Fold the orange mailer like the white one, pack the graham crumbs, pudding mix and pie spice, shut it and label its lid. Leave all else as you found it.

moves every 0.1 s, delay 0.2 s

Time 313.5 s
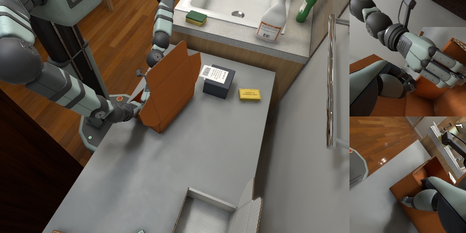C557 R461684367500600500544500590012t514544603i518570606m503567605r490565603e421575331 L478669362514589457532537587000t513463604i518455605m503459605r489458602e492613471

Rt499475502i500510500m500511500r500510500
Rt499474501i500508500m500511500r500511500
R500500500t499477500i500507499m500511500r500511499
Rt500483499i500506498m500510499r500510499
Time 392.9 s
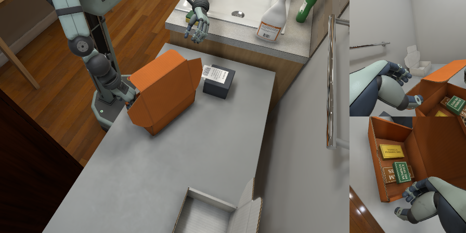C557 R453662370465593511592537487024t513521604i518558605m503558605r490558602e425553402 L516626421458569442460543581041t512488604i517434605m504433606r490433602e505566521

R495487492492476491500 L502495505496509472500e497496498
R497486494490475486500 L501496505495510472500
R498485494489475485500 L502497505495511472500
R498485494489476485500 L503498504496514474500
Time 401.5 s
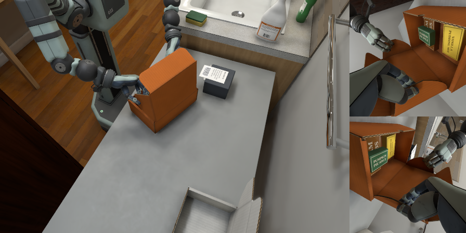C557 R472651364557553437575499566000t513527603i517537604m504542604r489553601e401567398 L509651402564553444565501576000t514471604i517461604m504460604r490452601e484577499

R513499501500498500500 L510499504500498500500t498481492i499515491r500501500 B494503490
R516499501500498500500 L513499505500497500500 B492504488
R519499501500497500500 L515499505500497500500t498483494i499515492 B491505486
R523499501500496500500 L518499505500497499500t497485494i499514492m499501500 B490505483
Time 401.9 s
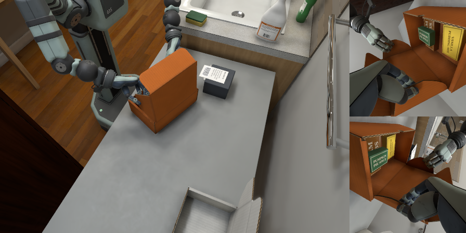C557 R472651364557553437575499566000t513527603i517537604m503542603r489553601e400569400 L509651402564553444565502576000t513471603i517461604m504460604r490452601e484578500

R526499501499496500500 L520499505500496499500 B489505481
R527499500499496500500 L522499505500495500500t498483493i499515491r500501500 B488506480
R528499500500496500500 L522499506500496500500t498480492i498516491m500502499 B488507479
R530499501500496500500 L523499506500496500500t499477490i498518489m501503498r500502500 B487507478
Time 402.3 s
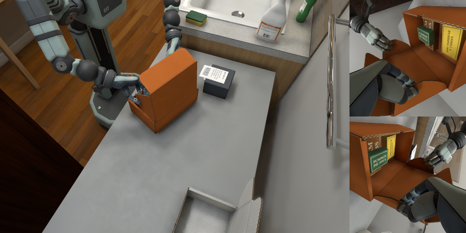C557 R472651364557553437574500567000t513527603i517537604m503541603r489553601e398571404 L509651403564553445564501576000t513471603i517461604m503460605r490453601e483579501

R530499501500496500500 L524499506500496500500t499476489i498519489 B487506478
R529499500500496500500 L523499506500496500500r500502499 B487506478
R528499500500495499500 L522499505500495500500i498519488 B487506478
R527499501499495499500 L521499505500495500500 B488506480
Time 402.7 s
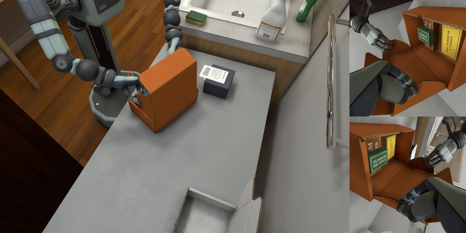C557 R472651364557553437575499566000t513527603i517537604m503541603r489553601e395575408 L509651403564553444565501576000t513471603i517461604m504460604r490455601e482581502

R526499501499496500500t503516494i499489494 L519499506500496500500 B489506481
R523498501500497500500 L518499506500497499500t498476489m500502499 B490505483
R520499501500497500500 L517499505500497499500 B491505485
R516499501 L513499504500498500500 B492504488
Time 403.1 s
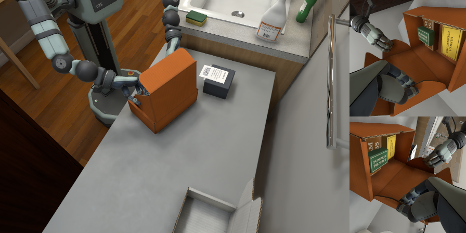C557 R472651364557553437574499567000t513527603i517537604m503541603r489553601e392580412 L509651403564553445565501576000t513471603i517461604m504460604r490456600e481582503

R513499501500498500500 L509499503500498500500 B494503490
R510499502 L507499503 B496502492
R505499501 L504499501i498520487m499501499 B497501495
R502499501499500500500 L501499501
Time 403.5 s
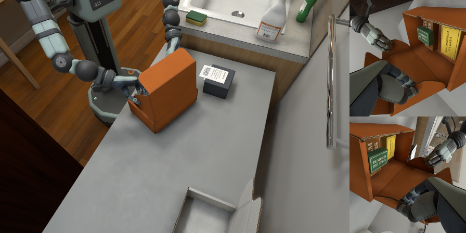C557 R472651364557553437575499567000t513527603i517537604m503541603r489553601e391582414 L508651403564553444565501576000t513471603i517461604m504460604r490456600e480583503

hold
hold
hold
R503499506500504499500 L500500502499496500500
R505500510499508498500 L499501502498493500500
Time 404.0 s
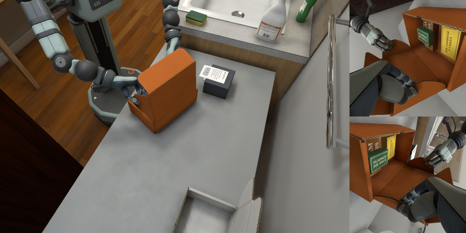C557 R472651364557553437575499566000t513527603i517537604m503541603r489553601e391582415 L508651403564553444565501576000t513471603i517461604m503460604r490456600e480583503

R506501512499509498500t502518494i499488494r500499500 L498501501497492499500t498477490m501502500
R506501512499509498500t502521492i499486492m500498499 L498501501497493499500
R503500509t502523491i499484491m500497498r500498500 L499500502499496500500
Rt503523490i498483490m501496498 L500499502500498500500
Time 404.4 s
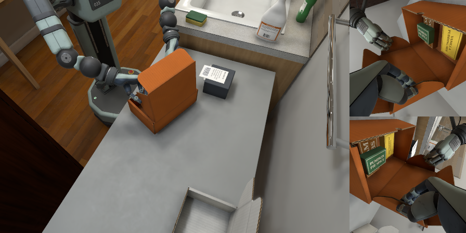C557 R474652367551551430582498558000t514528603i517538604m503541603r489553601e394579418 L508652403570550449557504582000t512471603i517462604m503459605r490456600e478583502

Rt502523491m501495499 Li498520486m500501499
Rt502519493i498485491m500497500
Rt501518494i498485492 L499499502500501499500
R497502505498498499500i498486492 L499501505499506498500
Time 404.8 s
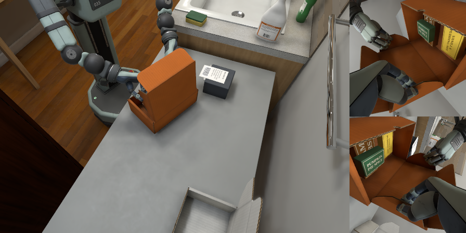C557 R474652368549550429583497555000t514528604i517537604m504539603r489551601e394578419 L508652403571550451555504584000t512472604i517463603m504460605r490456600e477583502

R495505507497495498500 L499504508498510497500
R494507507496493497500t502521492i498485492r500499500 L498506509498510496500
R494507507495493497500t502524490i498484491 L497506508498509495500
R493508507494493498500t503526488i497482489m501497498r500498500 L496507508497509494500i498520486m500500501
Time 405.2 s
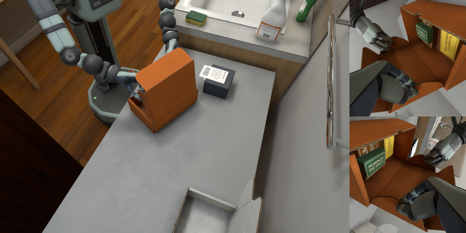C557 R473653370555546430579497561000t513527604i517537604m503538603r489551601e393580417 L508654405567546442564503577000t512472604i517462603m504460604r490456600e480584503

R494508507494493498500t503527487i497481488 L495508508497508494500
R495509507494492498500r500498500 L496508507498508494500
R494509506493492499500m500498499 L496508507498508494500i498519488m500507495
R494510505493493499500 L496509506498507493500
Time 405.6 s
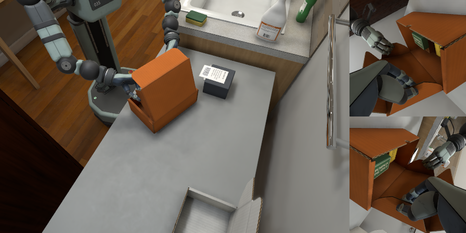C557 R470656372563538432573500568000t514528604i518538604m504538603r489549601e391585413 L506657407564539433572501569000t512472604i517462603m504459605r490456600e483587503

R495510505493493500500t502526488i497479487r501498500 L496509506499507492500i498520487m501504497
R495511504492493500500 L497509506499508492500
R496511504492493500500 L497509506499507492500
R496512503491493501500 L498510505500507491500
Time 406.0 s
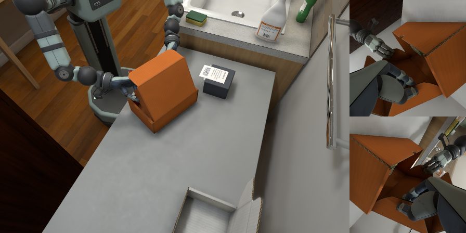C557 R468661374571528436565508576000t514528604i517538604m504538603r490547601e391590411 L505661410559529425580493560000t512472604i517462604m504461604r490456600e484591502

R496512503491493502500m500499500r500499500 L498510505501507490500
R496512503491494503500 L498510505501506490500i498522486m499502499
R497511503491494502500 L498510504501506491500
R498508502494496502500i497478486r500498500 L499506503501504494500
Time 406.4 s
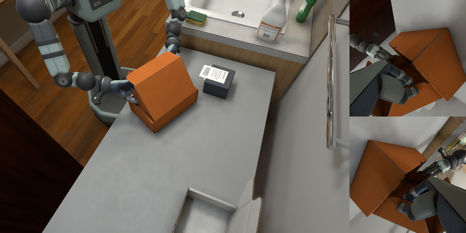C557 R467664374576522439558518579000t514528604i517538604m504538603r490546601e392594409 L504665411556522420583482553000t513472604i517461604m505462603r490456600e484594500

L499501501
hold
R501501502
Rt500519493i498483490r500499500
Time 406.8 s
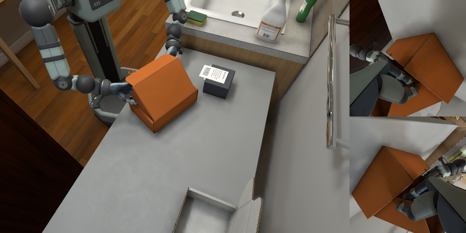C557 R466667375579518441555524580000t515528604i517539604m504538603r490544601e393596409 L504667412553519418584476549000t513471604i517461604m503462603r490456600e484596499

Rt500507498i499494497
Rt500499500i500501500m500501500r500501500 Lt496477490i498523485m501501500
Rr500502500
Rm500502500
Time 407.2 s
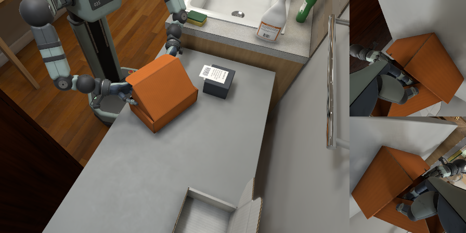C557 R466667375579519441554524580000t514527604i517540604m504538603r490544601e393596409 L504667412553519418584476549000t513471604i517461604m503462604r490456600e484596499

Rt501501499i500501500m500502500r500502500
Rt501499499i500503500m500504500r500504500
Rt500495499i500510500m500510501r500508501
Rt499493500i500514501m500511501r500509501
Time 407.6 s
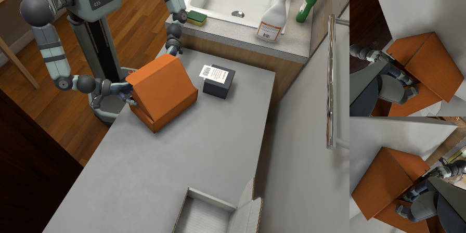C557 R466667375579519441554525580005t514523604i517542604m504541603r490548601e393596409 L504667412553518418584476549000t513471604i517461604m504462604r490456600e484595499

Rt499494501i500512501m500512502r499506501
Rt499497501
Rt499501501
Rt499504500m499502500r500501500 Lt496478490m499500500
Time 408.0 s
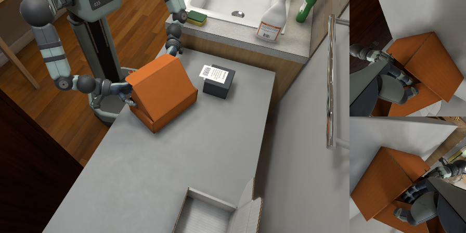C557 R466667375579519441554525580025t513517604i517555605m504554605r489555602e393596409 L504667412553519418584476549000t513471604i517461604m504462604r490456600e484595499

Rt500504500
Rt500504500
Rt500503500
Rt500503500
R499499502501500499500t500503500
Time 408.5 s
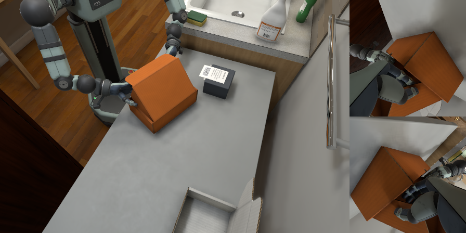C557 R466667375579519441554525580021t513521605i517555605m503555605r490556602e393596409 L504667412553519418584476549000t512471604i517461604m503461604r490456600e484595499

R494497505508500499500
R489496507515501499500
R487495507517501499500t500503499
R487495507518501499500t500501499 Lt495478491
R486494504520502499500e479502494
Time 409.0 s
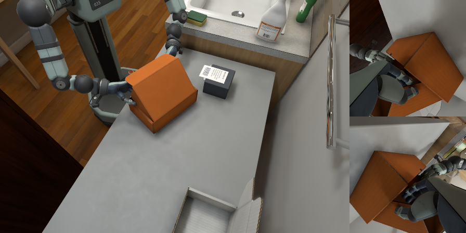C557 R463666376578527444555511583019t513523605i517555605m503556605r490556602e389595408 L504667412553519418584476549000t512471604i517461604m503461604r490456600e484595499

R485492501523502498500t500499500e471505492
R484491500525501498500e470508492
R485490498525502499500e477508494
R487488497525504499500
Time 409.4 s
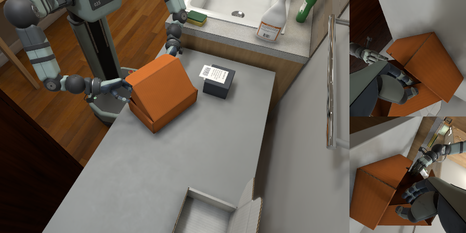C557 R457664378578542454557483580019t513524604i517555605m503556605r490556602e378596405 L504667412553519418584476549000t512471604i517461604m503461604r490456600e484595499

R489486497524506500500
R492483498522509504500
R495480498521512507500
R497478498520514508500
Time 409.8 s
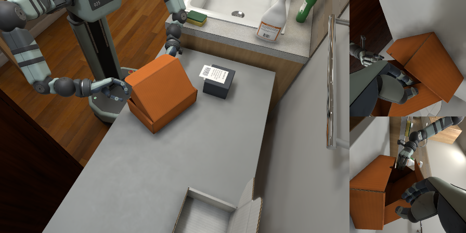C557 R450659376573560468564454561019t513524604i517555605m503556605r490556602e370594405 L503667411553519418584476549000t512471604i517460604m503461604r490456600e484595499

R498477497520515509500
R498477496519514509500
R498478496519514509500 Lm500499500
R498478497520514509500
